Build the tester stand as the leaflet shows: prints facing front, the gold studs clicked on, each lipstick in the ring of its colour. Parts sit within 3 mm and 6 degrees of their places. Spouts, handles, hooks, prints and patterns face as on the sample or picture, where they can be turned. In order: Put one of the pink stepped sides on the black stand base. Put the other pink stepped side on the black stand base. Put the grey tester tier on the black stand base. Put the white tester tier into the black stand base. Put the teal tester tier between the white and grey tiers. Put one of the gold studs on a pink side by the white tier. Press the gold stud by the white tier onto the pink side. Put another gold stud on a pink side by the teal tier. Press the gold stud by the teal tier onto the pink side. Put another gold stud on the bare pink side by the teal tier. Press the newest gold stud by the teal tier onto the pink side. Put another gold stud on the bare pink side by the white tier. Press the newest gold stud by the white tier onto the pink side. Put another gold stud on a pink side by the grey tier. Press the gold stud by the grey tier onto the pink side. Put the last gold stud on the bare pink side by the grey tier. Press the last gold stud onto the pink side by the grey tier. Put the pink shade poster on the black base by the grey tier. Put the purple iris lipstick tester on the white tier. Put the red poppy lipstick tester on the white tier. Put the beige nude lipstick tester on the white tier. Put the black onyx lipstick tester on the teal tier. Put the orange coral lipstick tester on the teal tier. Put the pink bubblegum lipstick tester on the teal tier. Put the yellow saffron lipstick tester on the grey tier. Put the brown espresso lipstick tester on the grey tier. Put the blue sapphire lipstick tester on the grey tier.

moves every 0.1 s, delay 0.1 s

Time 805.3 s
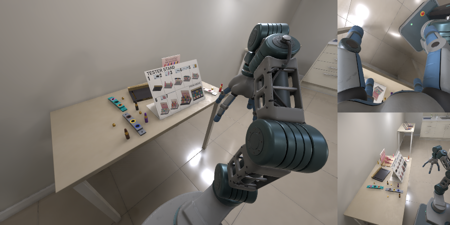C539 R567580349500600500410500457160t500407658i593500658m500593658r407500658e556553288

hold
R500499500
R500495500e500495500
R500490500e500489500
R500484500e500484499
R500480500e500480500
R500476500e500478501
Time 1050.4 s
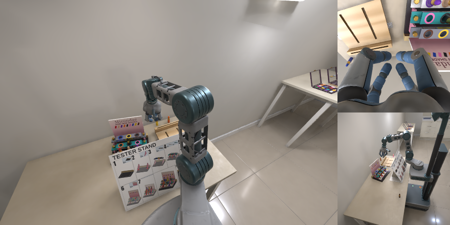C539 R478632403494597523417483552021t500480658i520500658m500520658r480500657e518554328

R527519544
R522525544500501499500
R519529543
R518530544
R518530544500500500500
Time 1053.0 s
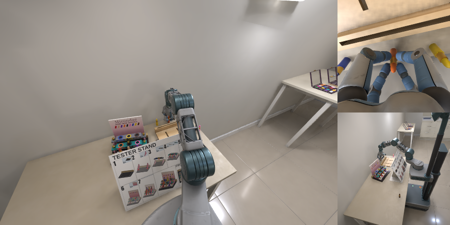C539 R499677448496598520417485554020t500480658i519500658m500519658r480500657e515585370

Rt500505500i494500500r505500500
Rt500503500m500495500r505500500
Rt500503498i494500497m500495497r504500498
Rt500506496i490500494m500490494r509500495
Rt500508495i486500492m500487492r512500493
Ri487500493
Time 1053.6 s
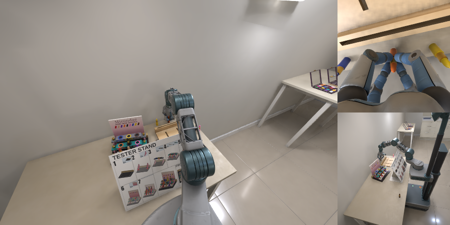C539 R499677448496598520417485554012t500484657i515500658m500515657r484500657e515585370

Rm500488494
hold
hold
R499487497
R496474493
R489467480
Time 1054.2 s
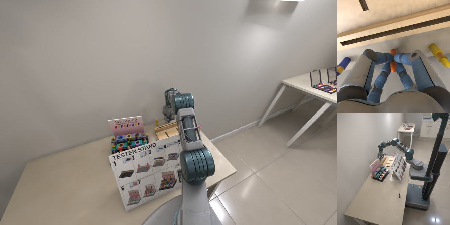C539 R499674447496598520417485554011t500485657i515500658m500515657r485500657e515582368

R482467468e498469473
R478466460499500500500e498468468
R478465459498500500500
R478465459
R477465459
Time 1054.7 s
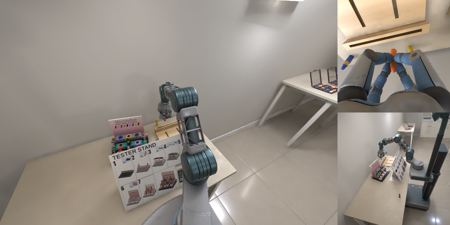C539 R489656430496598520417486554011t500485657i515500658m500515657r485500657e514566351

R477465458498499499500
R477465458
R476467459
R474468459498500500500
R468474460
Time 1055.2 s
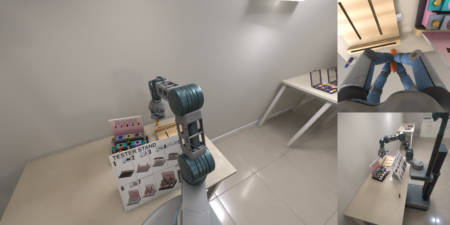C539 R477638409496598519417487553011t500485657i515500658m500515657r485500657e513557334

R462482462498500499500
R456492465
R452500468
R450506472498500500500
R449510475
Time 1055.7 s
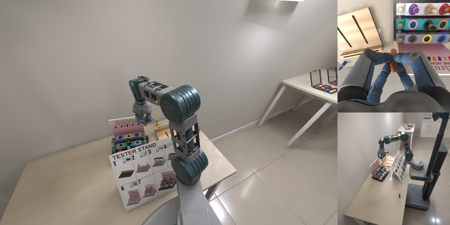C539 R456632391497599517416488554011t500485657i515500658m500515657r485500657e504555327

R448512476
R448512476499500500500
R449512475
R452514477
R462521482499499500500
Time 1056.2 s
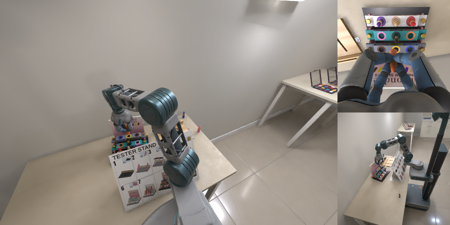C539 R429639378498599515417490554011t500485657i515500658m500515657r485500657e486559327

R474528488
R488531494e489509507
R497528498
R501521501
R500513500
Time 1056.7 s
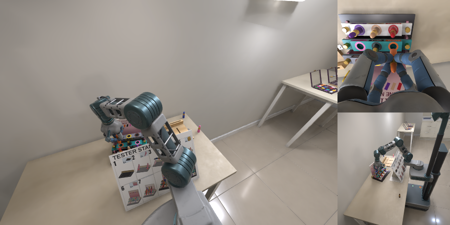C539 R420653373498599514416491554011t500485657i515500658m500515657r485500657e479563329

R500506499
hold
R501500501
hold
hold
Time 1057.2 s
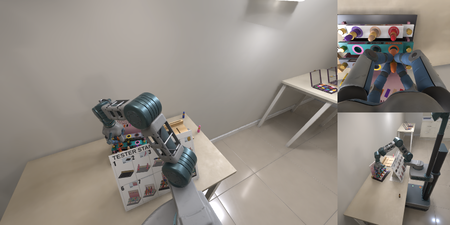C539 R420655373497599514416490554011t500485657i515500658m500515657r485500657e479563329

R500501500
R500503500501500501500t500506497m500489494r512499493
R500505500
R500506500501500501500
R500506500
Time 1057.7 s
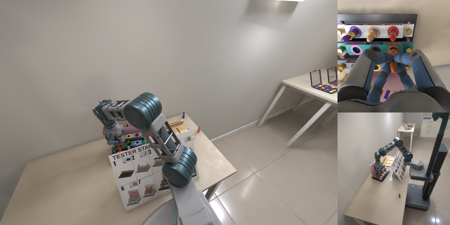C539 R420657373496599515416489553011t500485657i515500658m500515657r485500657e479563329

R500506500500500501500
R501506500
R501506501
R500506500
R500505500
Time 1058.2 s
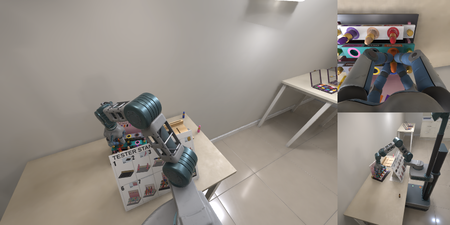C539 R420661373496599515416488553011t500485657i515500658m500515657r485500657e478564330

R500505500
R500506500
R500505500
hold
R500500500
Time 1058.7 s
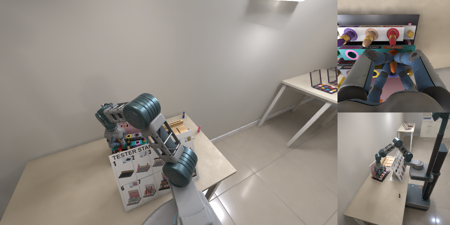C539 R420662373495599515416488553011t500485657i514500657m500514657r485500656e478565331

hold
Ri487499493r511499494
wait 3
Rt500503498i493499496m500494497r507499497
R500499500t500501500i499500500m500499500r501500500
Rt500498500i502500500m500502500r498500500
R500496500t500497500i503500500m500503500r497500500
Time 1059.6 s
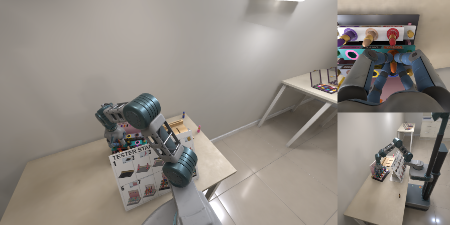C539 R420662373496599515416488553012t500484657i515500657m500515657r484500657e478565330

R500486500
R502475501t500498500
R510470503i503500500m500502500
R520473507m500502500r499500500
R536485512m500502500
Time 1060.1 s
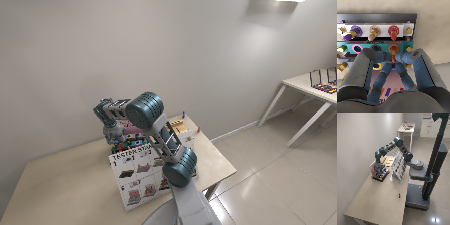C539 R423652374495599515416488553019t500481657i519500658m500518657r481500657e484561329

R547497516501501500500t500499501r499500501
R553504517r499500501
R553504517
R553504517
R553504518
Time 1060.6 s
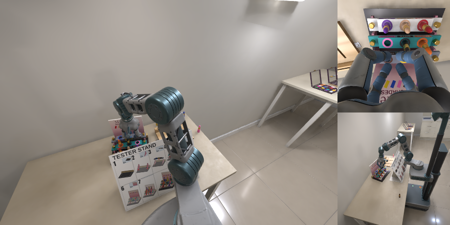C539 R447651382495599516417487554021t500480658i520500658m500520657r480500658e502557329

R554505518501500499500
R553504518
R553504517
R553504517
R553504518
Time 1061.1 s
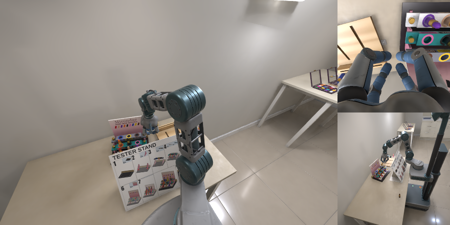C539 R475653392496598517416487554021t500480658i520500658m500520657r480500658e517555329

R553504518501501500500
R553504517
R553504517501500500500
R553504518
R553504518501500500500
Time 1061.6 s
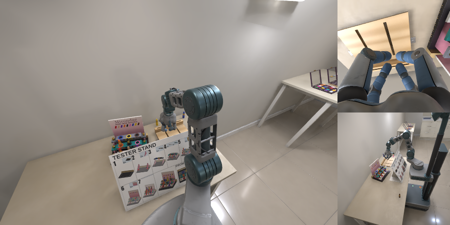C539 R503656401496598518417487554021t500480658i520500658m500520657r480500658e529555331

R553504518e525504508
R553504517
R553504518
R552505518501501500500
R552505518
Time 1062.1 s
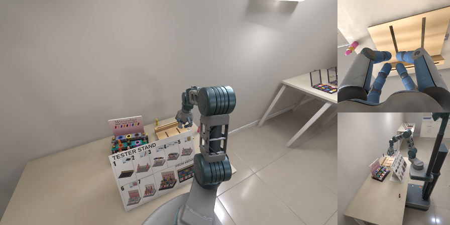C539 R530658410496598519417486554021t500480658i520500658m500520657r480500658e541558337

R553504517
R552503517501500500500
R549505516
R536509512
R521513507501500499500
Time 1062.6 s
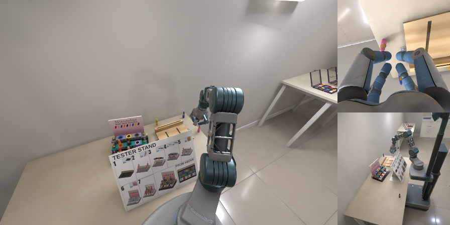C539 R557660419495598519417485554021t500480658i520500658m500520657r480500658e552564344

R508513503
R502510501
R500506500
hold
hold
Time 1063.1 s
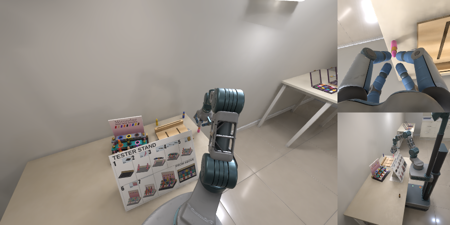C539 R561666420496598520417486554021t500480658i520500658m500520657r480500658e554565346

hold
hold
R499509500
R499519500
R500524500
R500522500
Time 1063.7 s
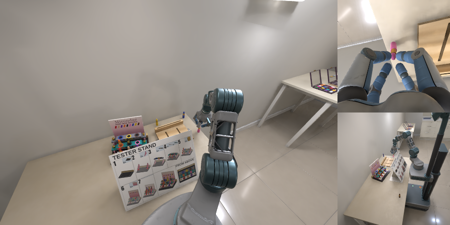C539 R560669421496598520417486554021t500480658i520500658m500520657r480500658e554566347

R500517500
R500512500
R500506500
hold
R500500500
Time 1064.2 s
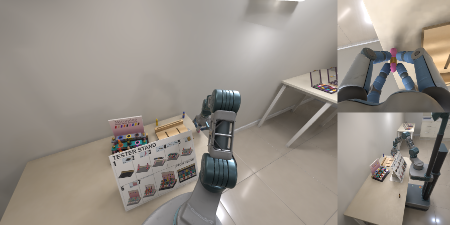C539 R560677421496598520417486554021t500480658i520500658m500520657r480500658e554569351

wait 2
Rt500506500i495500500m500496501r506500500
hold
Rt500506500i495500500m500495500r506500500
Ri494500500m500494500r505500500
Rt500503498i496500498m500495498r505500498
Rt500506496i491500495m500491495r509500495
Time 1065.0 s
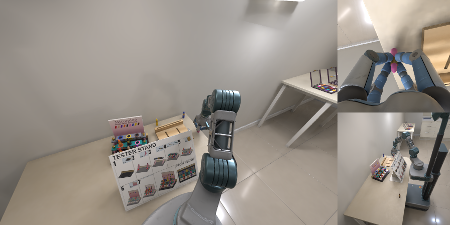C539 R560677421496598520417486554013t500484659i516500659m500517659r484500659e554569351

Rt500509495i487500492m500487492r514500492
hold
Rr512500493
hold
hold
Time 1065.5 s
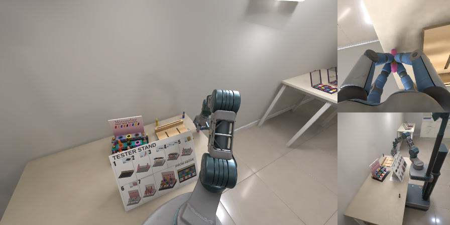C539 R560677421496598520417486554011t500486657i515500657m500516657r485500657e554569351

R496488498
R490478496
R473477490
R456484485
R447488482499500500500
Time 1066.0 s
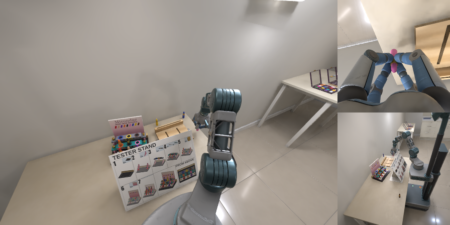C539 R553670418496598520417486554011t500486657i515500657m500515657r485500657e548563345

R446488480e477488483
R447488480498500500500
R447488480
R445488481
R445488481499499500500
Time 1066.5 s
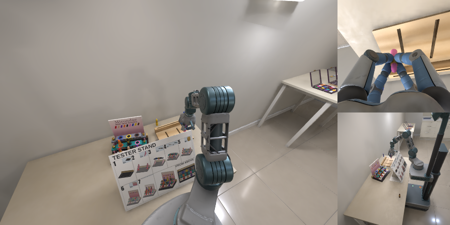C539 R528664408496598519417487554011t500486657i515500657m500515657r485500657e538559338

R447488481
R447488481498500500500
R447488481
R447488480
R446488480499499500500
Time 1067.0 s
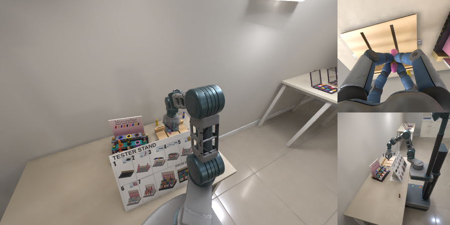C539 R497657397497598517417488554011t500486657i515500657m500515657r485500657e524555330

R446488481
R446488481498500500500
R447488481
R447488481499500500500
R447489481499499500500
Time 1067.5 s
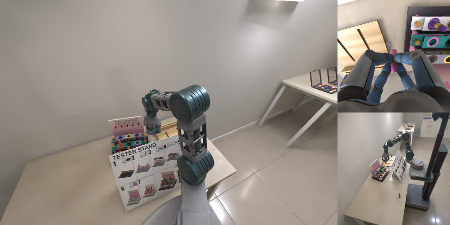C539 R472652388497599515417489554011t500486657i515500657m500515657r485500657e514555327

R448490481
R452495483
R469508489499500500500
R487520495
R498520500
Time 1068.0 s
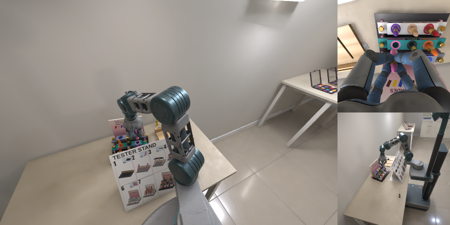C539 R447651379498599514416490554011t500486657i515500657m500515657r485500657e499557328

R500513500
R500506500
R500502500
hold
hold
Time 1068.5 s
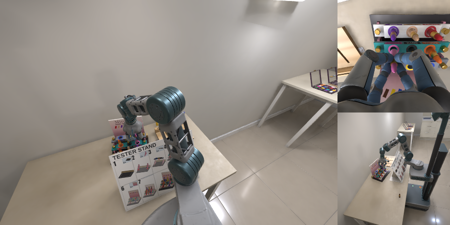C539 R447656379497599514416490554011t500486657i515500657m500515657r485500657e497557329

hold
R501501500
R501503500
R501505500500500501500
R500506500
R500506500
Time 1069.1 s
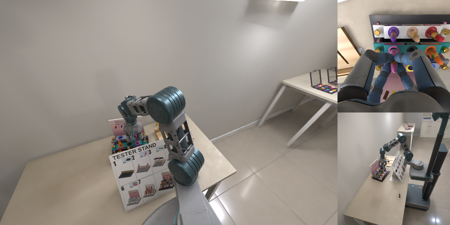C539 R447657379496599514416489554011t500486657i515500657m500515657r485500657e497557329

R500506500
R500506500
R501506500
R500506500
R500505500
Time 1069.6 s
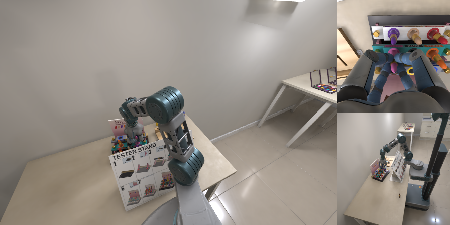C539 R447661379496599514416489554011t500486657i515500657m500515657r485500657e496558330

R500505500
R500506500
R500505500
hold
R500500500
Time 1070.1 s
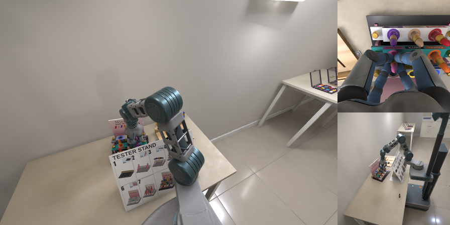C539 R447662379496599514417489554011t500486657i515500657m500515657r485500657e495559331

hold
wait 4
Rt500504498i493500496m500494497r507500497
R501499500t500501500i499500500m500499500r501500500
Rt500498500i502500500m500502500r498500500
R500497500t500496500i504500500m500504500r496500500
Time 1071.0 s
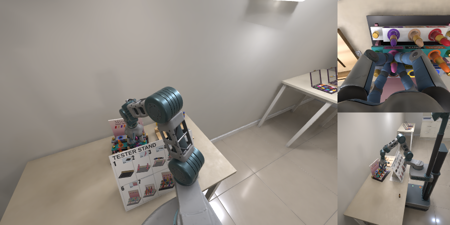C539 R447662379496599514416489554013t500485658i517500658m500517658r484500658e496558331

R500487500t500496499r496500499
R500475500t500497500
R500462500501500500500t500498500r498500500
R503456502502500500500i501500500
R514462511503500501500t500499500
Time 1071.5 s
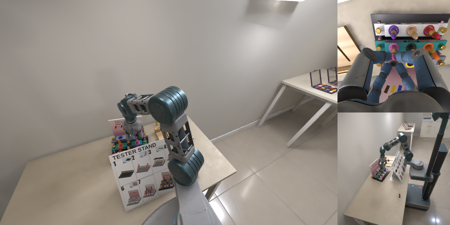C539 R447648379496599515417488554021t500480657i520500657m500520657r480500657e501556326

R528473521504500501500
R538485529505500500500
R541493532505500500500
R540498535504500500500
R538502537504500501500
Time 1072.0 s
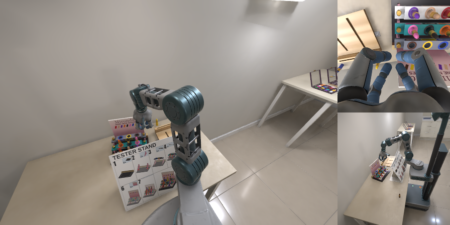C539 R465640394495597523416483552021t500480657i520500657m500520657r480500657e512554326

R531507541505501501500
R523513544506501501500
R513519546505500500500
R505524547505500501500
R500526547505500501500
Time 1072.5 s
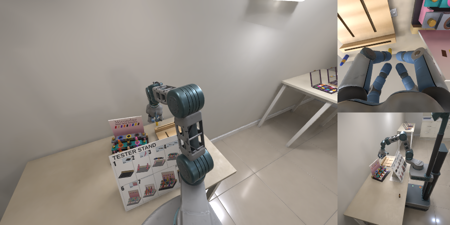C539 R475646414494595530417479551021t500480657i520500657m500520657r480500657e513557334

R498527546505500501500
R497526544505500501500
R496526541505501501500
R497524529504500501500
R497521515503500500500
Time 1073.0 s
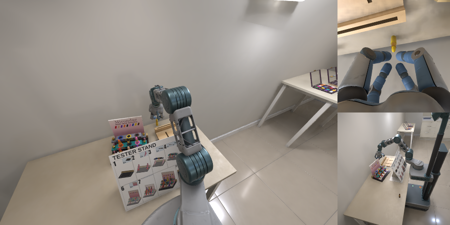C539 R475660437493593536418474550021t500480657i520500657m500520657r480500657e507567352

R498515505
R498511501
hold
hold
hold
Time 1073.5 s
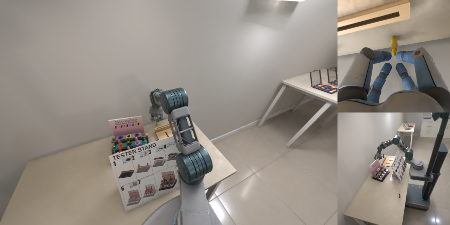C539 R474666439493592538417473550021t500480657i520500657m500520657r480500657e505571356

R499510499500500501500
R499519499
R500524500
R500522500
R500518500
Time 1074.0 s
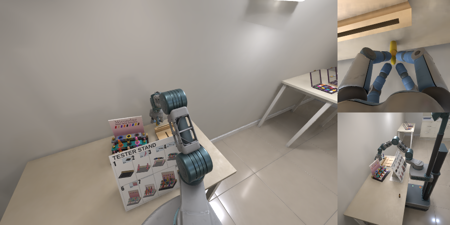C539 R474673439492592538418472550021t500480657i520500657m500520657r480500657e504574358

R500512500
R500506500
hold
hold
hold
Rt500504500i495500500m500495500r505500500
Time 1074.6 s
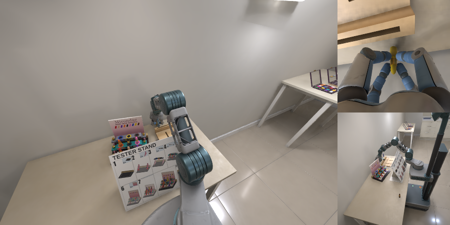C539 R474678439492592538418472550021t500480657i520500657m500520657r480500657e503576360

hold
Rt500504500m500495500
Rt500501500i499500499m500498499r501500499
Rt500503498i494500497m500494497r506500497
Rt500506496i489500494m500489494r511500494
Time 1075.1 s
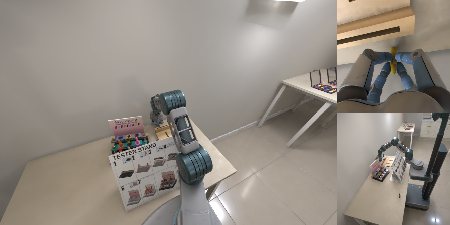C539 R474678439492592538418472550015t500483658i517500657m500517658r483500658e503576360

Rt500507496i488500494m500488494r513500494
Rt500505498i492500496m500490495r510500495
R500500500t500503499i495500497m500493496r508500496
hold
hold
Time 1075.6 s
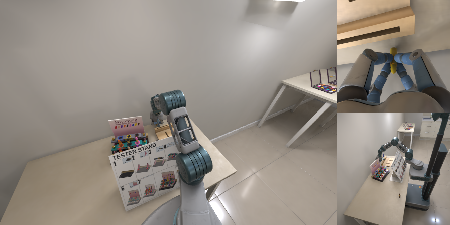C539 R474678439492592538418472550012t500484656i515500656m500516657r484500657e503576360

R500488497
R501476492
R503470477499500500500
R505472461498500499500
R505473453498500499500e516472463
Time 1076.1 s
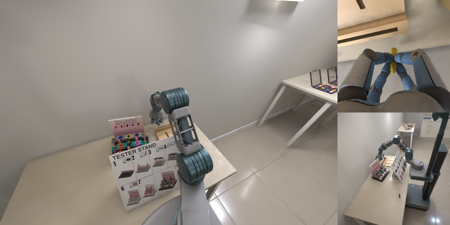C539 R475667430492592537418473550012t500484656i515500656m500516656r484500657e506567351

R505473451498500499500t500504498i493500497m499491496r510500495
R507473451497500500500t500505497i492500496m499490495r511500494
R505473450497500500500i491500496m499489495r512500494
R501473450497500499500m499489495
R496474452497500499500t500505498m499490495
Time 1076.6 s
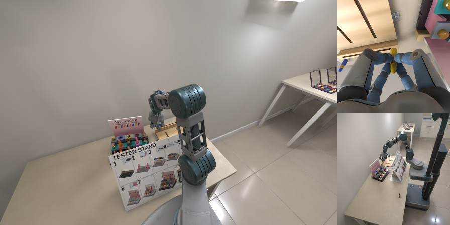C539 R478653405493594535418475551012t500485656i515500656m500515656r484500657e516555330

R482477458496500499500m499490495
R467481465
R453487477497499499500
R446493487497499499500
R444497493497500499500
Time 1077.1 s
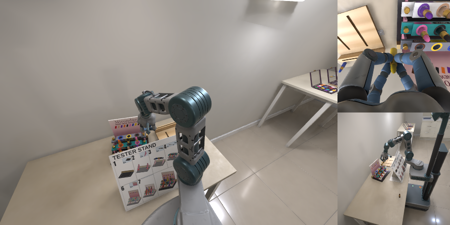C539 R460644389493595530417478551012t500485656i515500656m500515657r484500657e511554323

R444498495498500499500
R444497495498500500500
R448499495498500500500
R462505497
R477511498
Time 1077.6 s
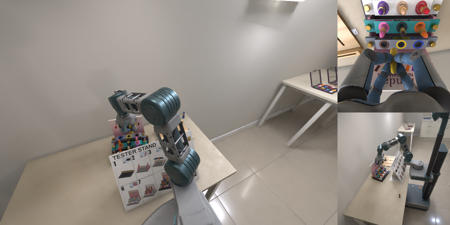C539 R434644386495596526417481552012t500485656i515500656m500515657r484500657e491558327

R491512500m499490495
R497509500i492500496m499490495
R500505500m499490495
Rm499490495
Rm499490495
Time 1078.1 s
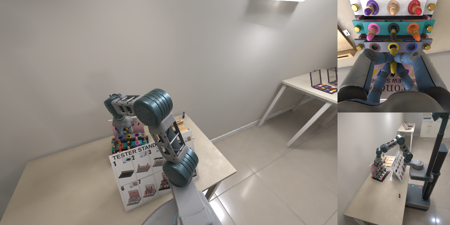C539 R431648386494596527417481552012t500485656i515500656m500515657r484500657e488559328

Rm499490495
Rm498490495
R500501500499500500500m498490495
R500503500m498490495
R500505500498500500500m498490495
R500505500m498490495
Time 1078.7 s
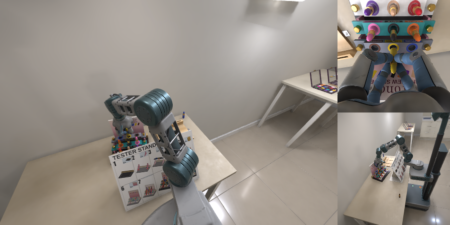C539 R431650386494597525417482552012t500485656i515500656m500515657r484500657e487559329

R500505500m498490495r512500494
R500505500m498490495
R500505500m498490495
R500505500t500504499i494500498m498491496r510500495
R500505500t500502499i496500499m498493497r509500496
